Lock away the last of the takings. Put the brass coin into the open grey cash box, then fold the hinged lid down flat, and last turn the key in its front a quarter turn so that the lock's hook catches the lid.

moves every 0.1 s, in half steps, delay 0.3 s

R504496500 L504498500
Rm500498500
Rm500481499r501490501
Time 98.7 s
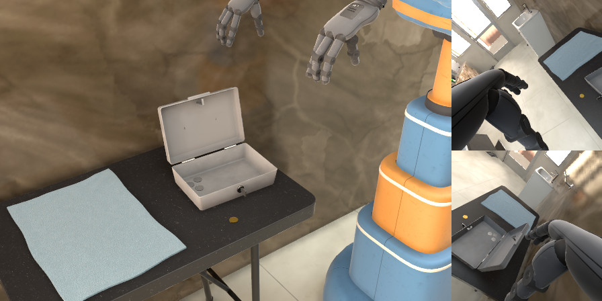C532 R511636608500600500418500443096t517487622i529606624m506607625r482607621e579589684 L555616508500600500583500556096t517513622i529394624m506393625r482393621e648581492

R502498499m500456486r504458495
Ri500499500m500445464r505437468
Rm500458457r504448448
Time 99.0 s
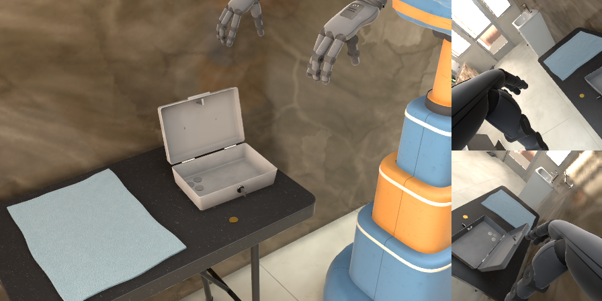C532 R511636608500600500418500443096t517487622i529606624m506607625r482607621e579589684 L555616508500600500583500556096t517513622i529394624m506393625r482393621e648581492

R504496500m500481469r501476454
Rr500496476
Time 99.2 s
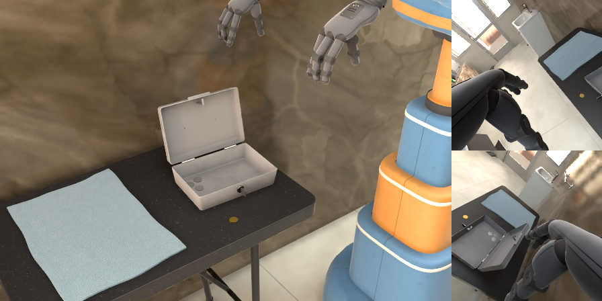C532 R511636608500600500418500443092t517487622i529606624m506585622r483591622e579589684 L555616508500600500583500556096t517513622i529394624m506393625r482393621e648581492

Rm500498493r500500492
Ri500497501m500500495
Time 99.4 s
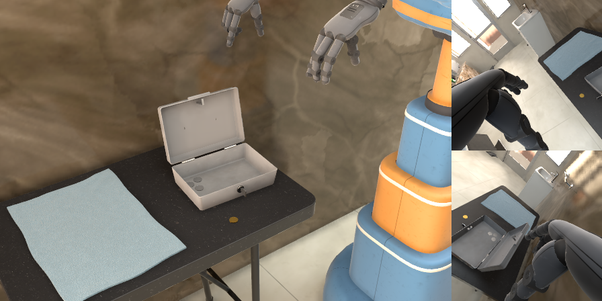C532 R511636608500600500418500443073t517487622i529605624m506549592r487544592e579589684 L555616508500600500583500556096t517513622i529394624m506393625r482393621e648581492

R498492471500498500500t500501500i499496501 L510496488
R494486429500494500500t500505502i499491503m500500498r500500499 L520496474
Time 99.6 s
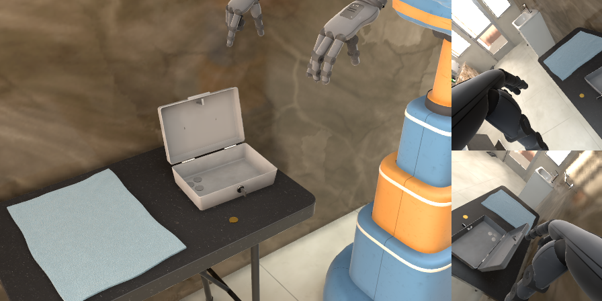C532 R511636608500600500418500443071t517487622i529605624m506544580r487540570e579589684 L555616508500600500583500556096t517513622i529394624m506393625r482393621e648581492

R491482398501490502500t500503501i499495501 L526498464
R490480392501490502500t500507502i500495500 L528500460
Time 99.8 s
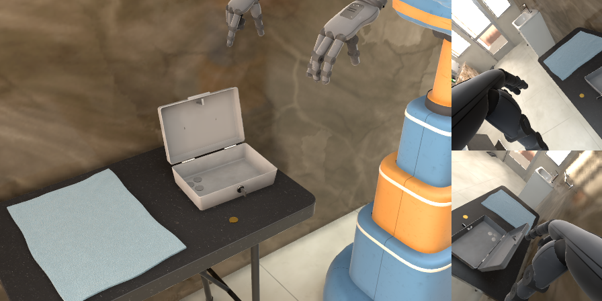C532 R511636608500600500418500443070t517487622i529605624m506543577r487540568e579589684 L555616508500600500583500556096t517513622i529394624m506393625r482393621e648581492

R490478396500490500500t500505501 L529498462
R491480398500490500500t500505500i500498499m500500501 L529496464
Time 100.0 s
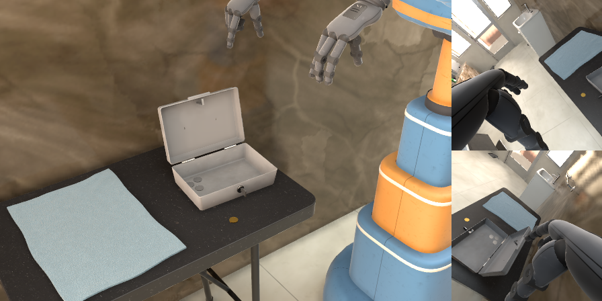C532 R510636604500600500418500442069t517487622i529602624m506544575r487540567e576591678 L556615506500600500583500556096t517513622i529394624m506393625r482393621e650581490

R492480400498492501500t500508500i500496500 L527496465
R492480400498492501500t500510497i500495500 L528498463
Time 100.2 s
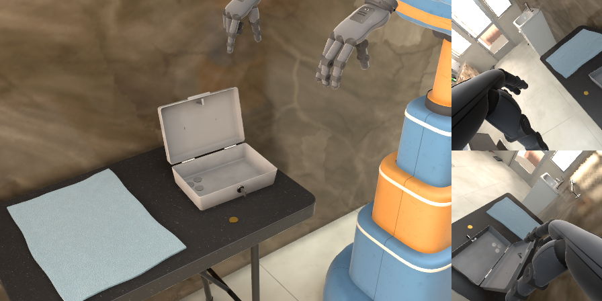C532 R509634589500600500421500439062t517491623i528596626m506544574r487540566e572593668 L560616501500600500583500556096t517513622i529394624m506393625r482393621e654581488

R491480398498492501500t500511491i499492494 L529498464
R491480398501492502500t500505495i500495496 L529498464
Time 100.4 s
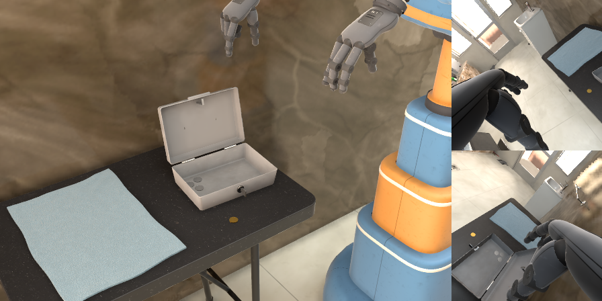C532 R507632578500600501424501436057t517496624i528595625m506543575r487540566e569593658 L563616497500600500583500556096t517513622i529394624m506393625r482393621e657581485

R490480401501492502500t500504493i500495493 L528496463
R490480401498492501500t500505493i500495493 L528496463e527488479
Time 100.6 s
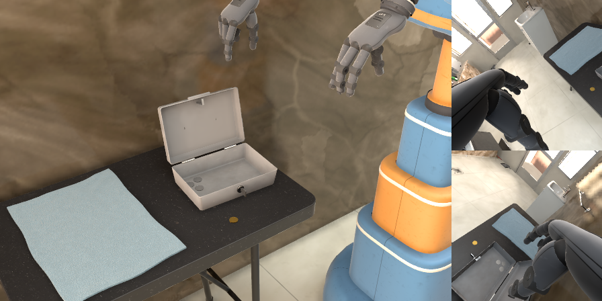C532 R506630567501600500426500433049t517502624i528592625m506543575r487540566e566592648 L565616493500600500583500556096t517513622i529394623m506393625r482393621e661581483

R491480403498492501500i499490489 L521498475e520488482
R491480403498492501500t500505493i500496493 L510498490
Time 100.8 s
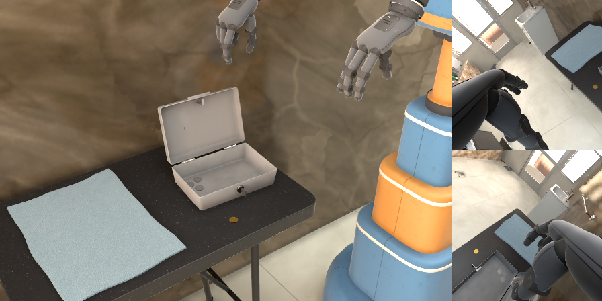C532 R505628555500600501428501431040t517508618i527586621m506544575r487540566e564590637 L568616489500600500583500556096t517513622i529394624m506393625r482393621e664580481

R491482412499494503500t500508495i500494495
R491484423499494503500t500504497
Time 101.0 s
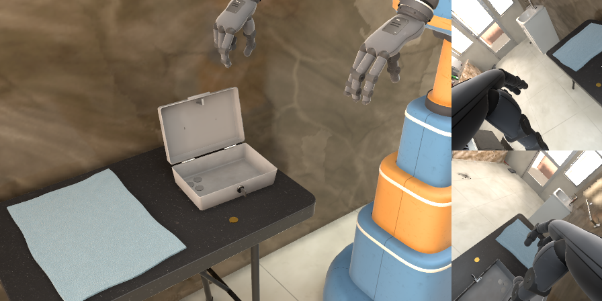C532 R504626544500600501430501429036t517510615i527583617m506544575r487540566e562586626 L571616484500600500583500556096t517513622i529394624m506393625r482393621e668579479

R492486434498494501500t500504499
R497490456t500501500 L502496504
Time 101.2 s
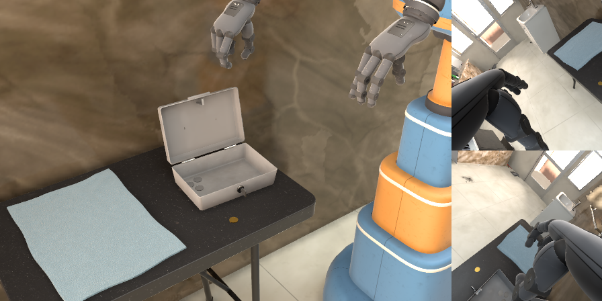C532 R503625533501600501432501426030t517513610i527577611m506544575r487540566e562580616 L572616483500600500583500556096t517513622i529394624m506393625r482393621e669579478

R501494486t500507499i499493498m500500498r500500499
Rt500502500i500497500m500500499r500500501
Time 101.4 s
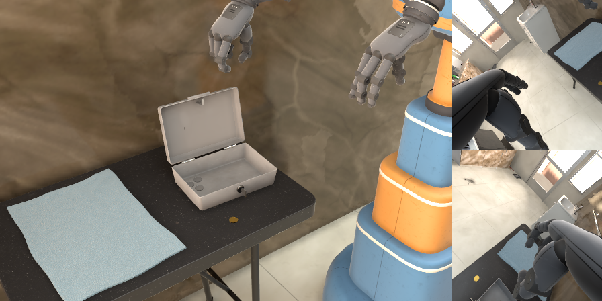C532 R502623524500600501434501425025t517518608i527575609m506544575r487540566e562574606 L572616483500600500583500556096t517513622i529394624m506393625r482393621e669579478

Rt500503499i500496499r500501500
Rt500497500i500501501m500500501r500500501
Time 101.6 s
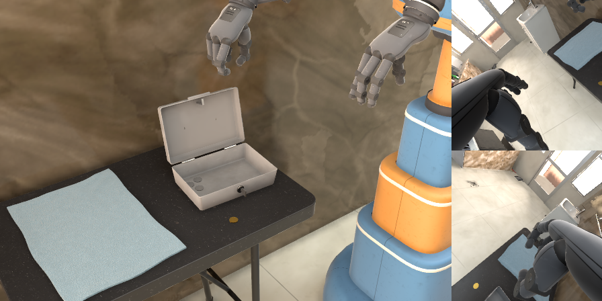C532 R501622518500600501435501424023t518519607i526574609m506544575r487540566e563567599 L572616483500600500583500556096t517513622i529394624m506393625r482393621e669579478

Rt500499501i500502501
Ri500502501
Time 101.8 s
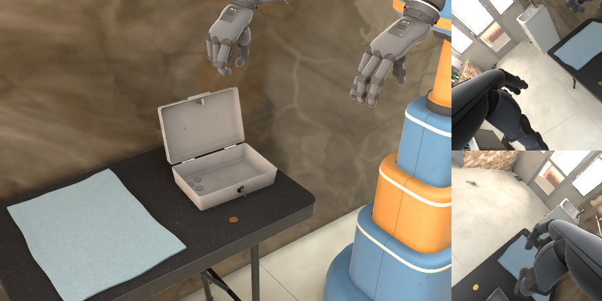C532 R501622517500600500435500424019t517521607i526571608m506544574r487540566e563567598 L572616483500600500583500556096t517513622i529394624m506393625r482393621e669579478

R506494506 L502496504
R506494508
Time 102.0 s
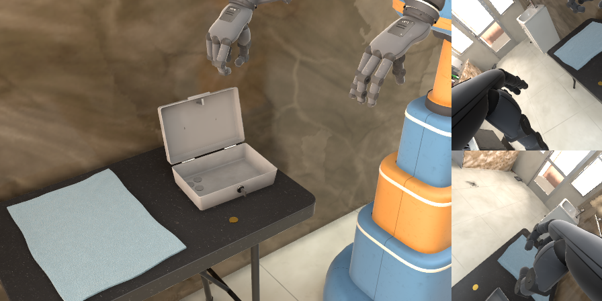C532 R501622518500600500435500424018t518522607i526570608m506544574r487540566e563567598 L572616483500600500583500556096t517513622i529394624m506393625r482393621e669579478

hold
hold
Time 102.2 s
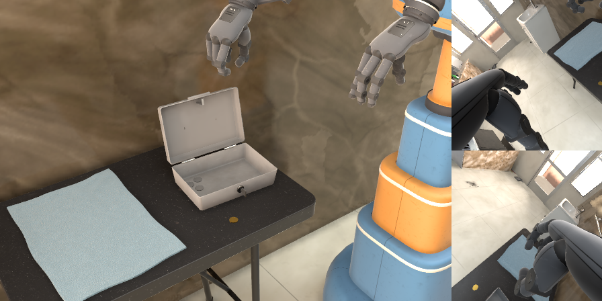C532 R501622517500600500435500424020t517521608i526571609m506544575r487540567e563567598 L572616483500600500583500556096t517513622i529394624m506393625r482393621e669579478

hold
hold
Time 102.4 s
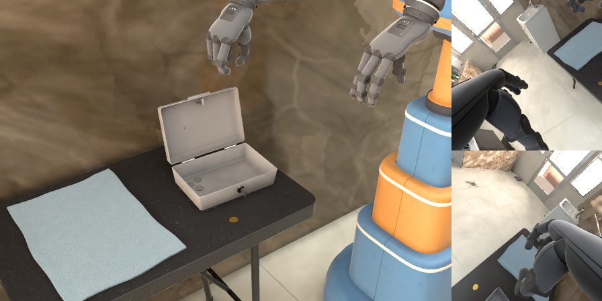C532 R501622518500600500435500424020t517521608i526571609m506544575r487540567e563568599 L572616483500600500583500556096t517513622i529394624m506393625r482393621e669579478

R504498503 L502500504
R504504503e501502493 L502506504e497516506
R503512505e502512495 L502514504e498528510
R503520505e502522495 L502520504e496534509
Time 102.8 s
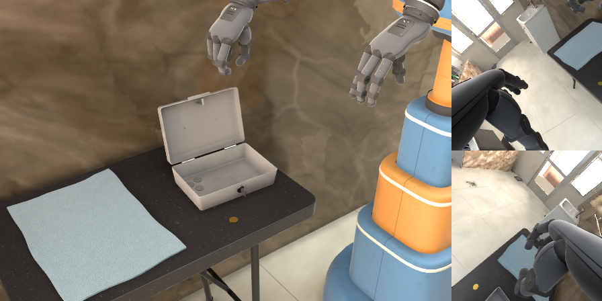C532 R501622518500600500435500424020t517521608i526571609m506544575r487540567e563568599 L572616483500600500583500556096t517513622i529394624m506393625r482393621e669579478

R504526503e501526493 L501524502e497538506
R504534503e501534493 L503534501e498546508
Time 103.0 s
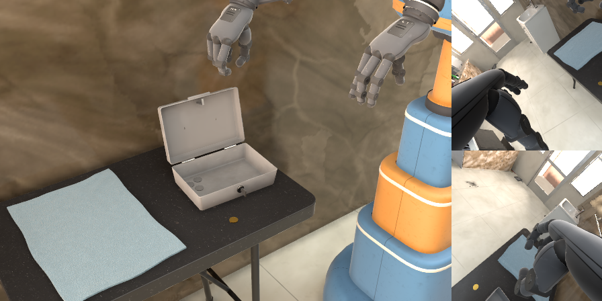C532 R501623518500600500435500424020t517521608i526571609m506544575r487540567e563569599 L572616483500600500583500556096t517513622i529394623m506393625r482393621e669580478

R502538504e502538492 L503538501e498550508
R502544504e502538492 L501544502e498552508
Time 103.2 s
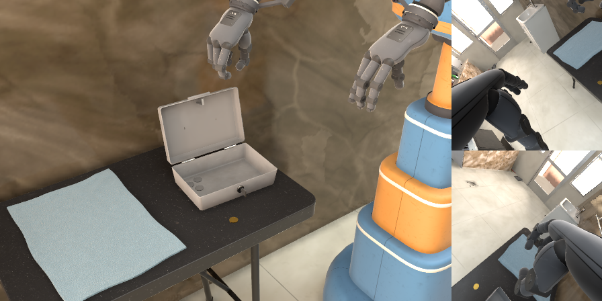C532 R501625518500600500435500424020t517521608i526571609m506544575r487540567e563572599 L572619483500600500583500556096t517513622i529394623m506393625r482393621e669584479

R505550504e502538492 L501550502e497554511
R503542505e502536495 L502544504e498550508
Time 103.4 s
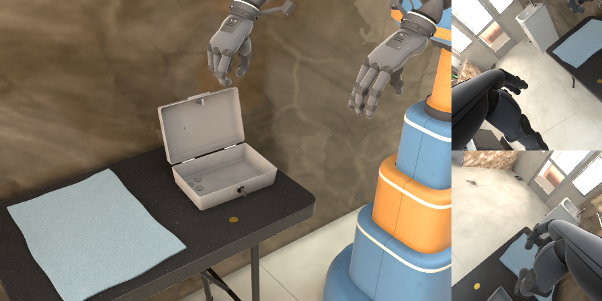C532 R501629518500600500435500424020t517521608i526571609m506544575r487540567e563576599 L572623483500600500583500556096t517513622i529394623m506393625r482393621e669589480

R502536504e500536496 L502536504e496544505
R502536504e499536494 L501538502e496546505
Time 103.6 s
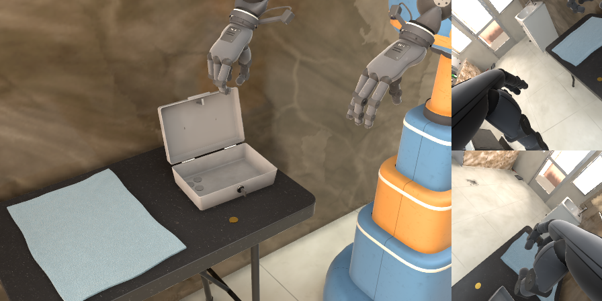C532 R501633518500600500435500424020t517521608i526571609m506544575r487540567e563581599 L572627483500600500583500556096t517513622i529394623m506393625r482393621e669595481

R502540504e500538496 L501540502e497548506
R504538503e500540496 L501540502e496546505
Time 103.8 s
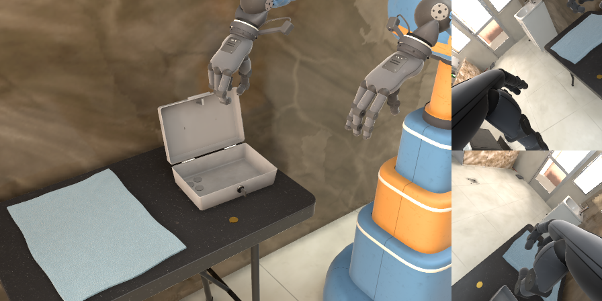C532 R501640518500600500435500424020t517521608i526571609m506544575r487540567e564586599 L572634483500600500583500556096t517513622i529394623m506393625r482393621e669600482

R505536504e500540496 L502536504e496544502
R505534504e498538496 L502534504e496542502
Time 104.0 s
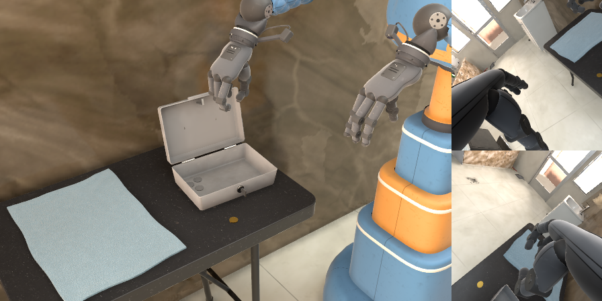C532 R501645518500600500435500424020t517521608i526571609m506544575r487540567e564590598 L572638483500600500583500556096t517513622i529394623m506393625r482393621e669606482

R502536504e498536496 L501536502e497544504
R502538504e498538496 L501538502e496544505
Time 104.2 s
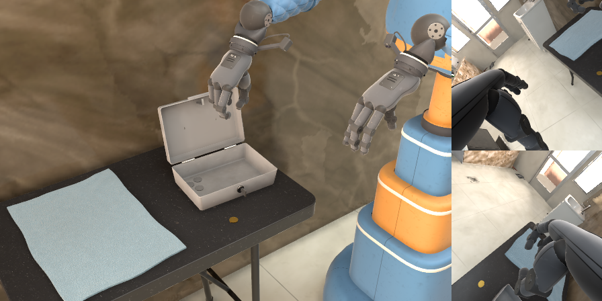C532 R501648518500600500435500424020t517521608i526571609m506544575r487540567e564595598 L572642483500600500583500556096t517513622i529394623m506393625r482393621e669611483

R502536504e498540496 L501536502e496544502
R502538504e498540496 L501538502e496546502
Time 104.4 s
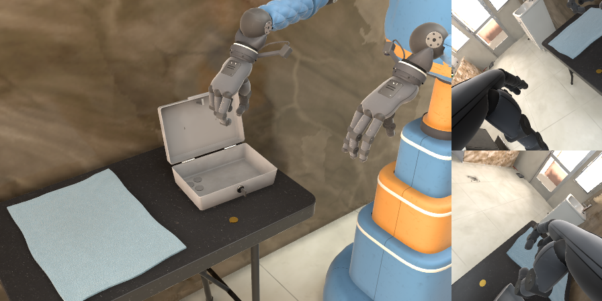C532 R501654518500600500435500424020t517521608i526571609m506544575r487540567e564600599 L572647483500600500583500556096t517513622i529394623m506393625r482393621e669615483

R502538504e498542496 L502540504e496546502
R504536503e498542496 L502538504e496546502
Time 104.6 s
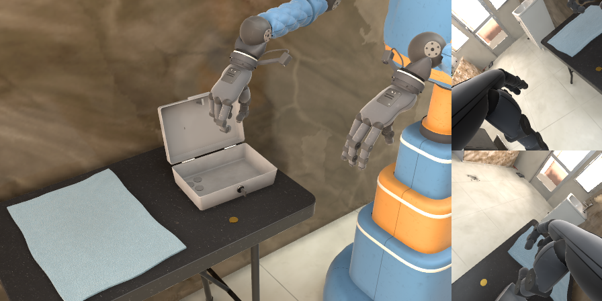C532 R501658518500600500435500424020t517521608i526571609m506544575r487540567e563605599 L572652483500600500583500556096t517513622i529394623m506393625r482393621e669621483

R504536503e498542496 L503536501e496544502
R502538504e498542496 L503538501e496544502
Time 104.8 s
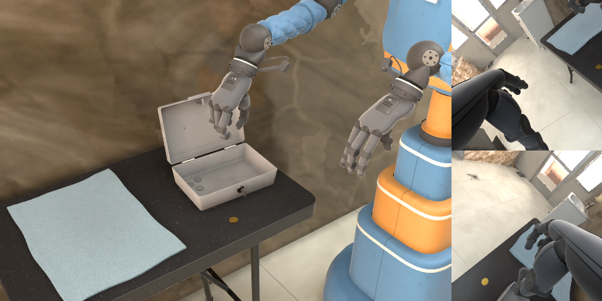C532 R501663518500600500435500424020t517521608i526571609m506544575r487540567e563610599 L572656483500600500583500556096t517513622i529394623m506393625r482393621e669626483

R502538504e498542496 L501538502e495546503
R502538504e496542497 L501536502e495544503
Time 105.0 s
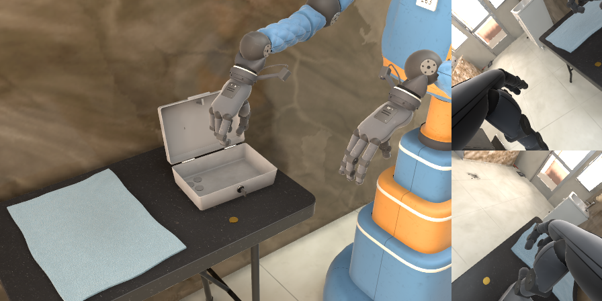C532 R501667518500600500435500424020t517521608i526571609m506544575r487540567e563616599 L572661483500600500583500556096t517513622i529394623m506393625r482393621e668631484

R502536504e496542497 L501536502e494544501
R504538503e496542497 L501538502e496544500
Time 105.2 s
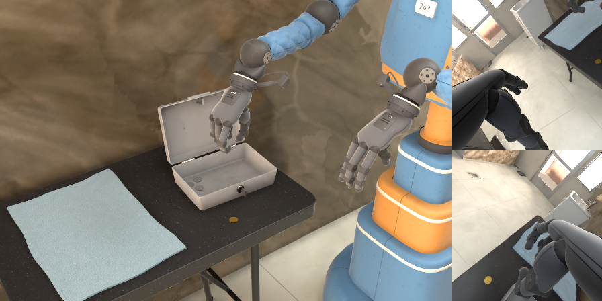C532 R501672518500600500435500424020t517521608i526571609m506544575r487540567e563621599 L572665483500600500583500556096t517513622i529394623m506393625r482393621e668636484

R504536503e496542497 L501538502e494544501
R504532503e496542497 L501534502e494544501
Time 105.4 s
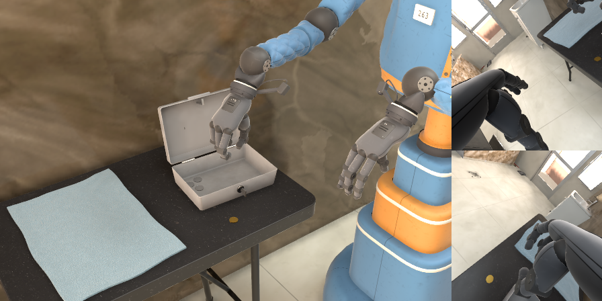C532 R501676518500600500435500424020t517521608i526571609m506544575r487540567e563626599 L572670483500600500583500556096t517513622i529394623m506393625r482393621e668641484

R504536503e497542495 L502536504e494544501
R501534502e497542495 L502534504e496544500
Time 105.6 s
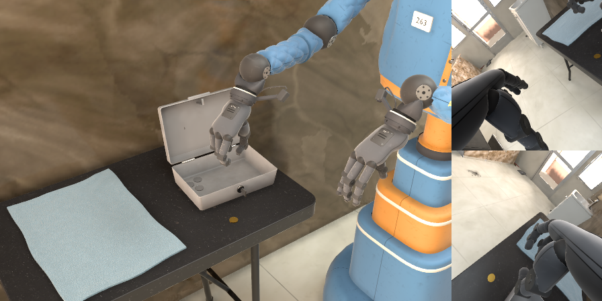C532 R501681518500600500435500424020t517521608i526571609m506544575r487540567e563632600 L572674483500600500583500556096t517513622i529394623m506393625r482393621e668646484

R501534502e495542496 L501534502e494544501
R503534501e495542498 L501536502e494544501
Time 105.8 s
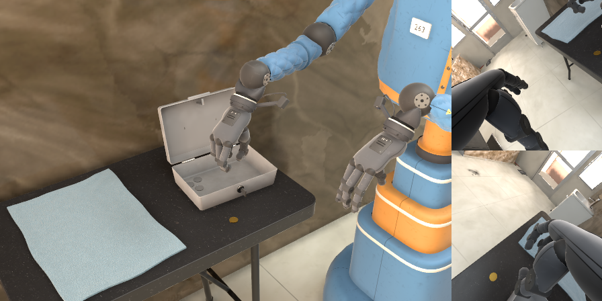C532 R501684518500600500435500424020t517521608i526571609m506544575r487540567e562637600 L572677483500600500583500556096t517513622i529394623m506393625r482393621e668651484

R504538503e496544497 L501538502e496546500
R502538504e496546497 L503538501e494546501
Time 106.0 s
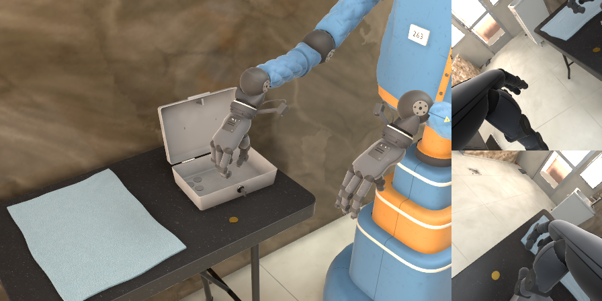C532 R501689518500600500435500424020t517521608i526571609m506544575r487540567e562642600 L572683483500600500583500556096t517513622i529394623m506393625r482393621e668655484

R502536504e496546497 L503536501e494546501
R502534504e495544496 L501536502e494546501
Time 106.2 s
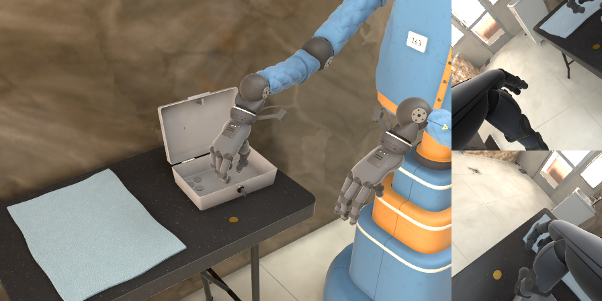C532 R501693518500600500435500424020t517521608i526571609m506544575r487540567e562648600 L572687483500600500583500556096t517513622i529394623m506393625r482393621e667660484

R502534504e495544496 L501534502e492546502
R501534502e494544497 L502534504e492546502
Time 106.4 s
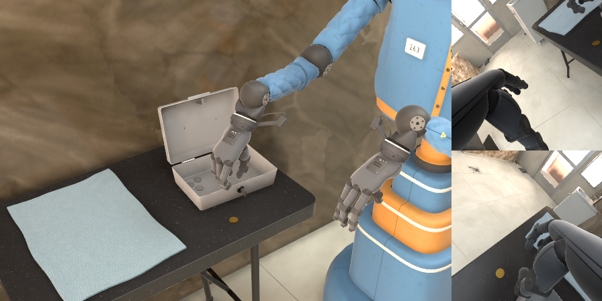C532 R501698518500600500435500424020t517521608i526571609m506544575r487540567e562653600 L572691483500600500583500556096t517513622i529394623m506393625r482393621e667666484

R501532502e494546497 L502532504e492546502
R501526502e494546497 L501526502e491546500
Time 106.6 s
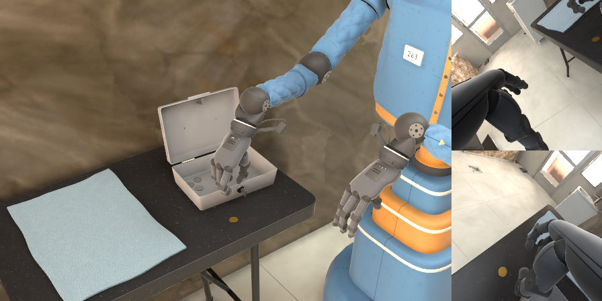C532 R502702518500600500435500424020t517521608i526571609m506544575r487540567e561659600 L572696483500600500583500556096t517513622i529394623m506393625r482393621e667671484

R502518504e494538497 L501520502e489540501
R502510504e495524496 L500512500e493526504
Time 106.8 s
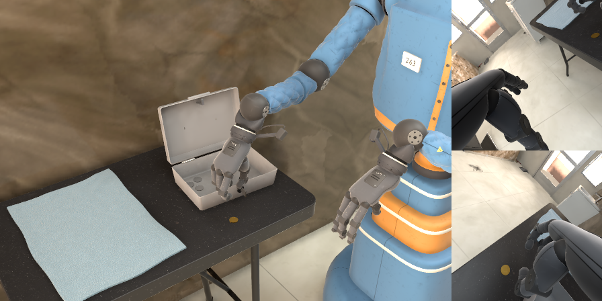C532 R502705518500600500435500424020t517521608i526571609m506544575r487540567e561664601 L572699483500600500582500557096t517513622i529394623m506393625r482393621e667676485

R503504501e500508496 L503504501e496514505
R503500501 Le497506506
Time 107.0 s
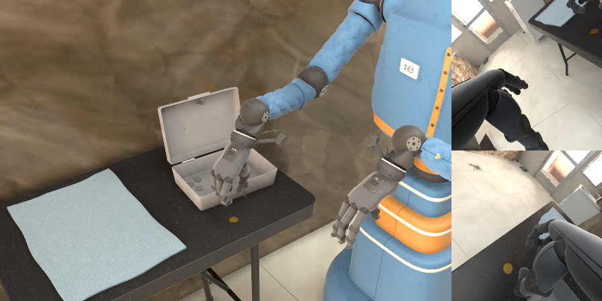C532 R501709518500600500435500424020t517521608i526571609m506544575r487540567e560670601 L572703483500600500583500556096t517513622i529394623m506393625r482393621e666681485

hold
hold
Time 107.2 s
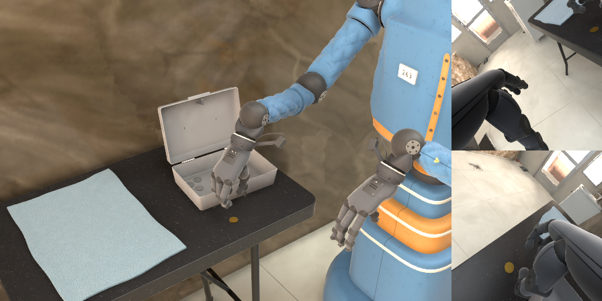C532 R501711518500600500435500424020t517521608i526571609m506544575r487540567e560673601 L572705483500600500583500556096t517513622i529394623m506393625r482393621e665684485

hold
hold
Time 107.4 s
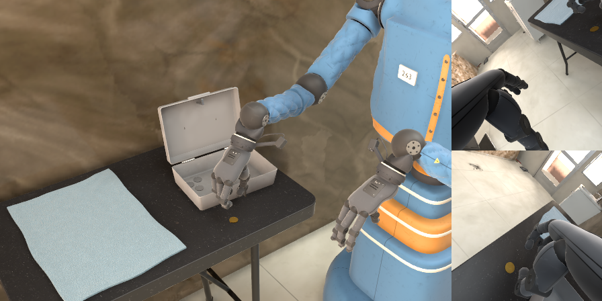C532 R501711518500600500435500424020t517521608i526571609m506544575r487540567e560674601 L573705483500600500583500556096t517513622i529394623m506393625r482393621e665685486

R502524499
R502550499
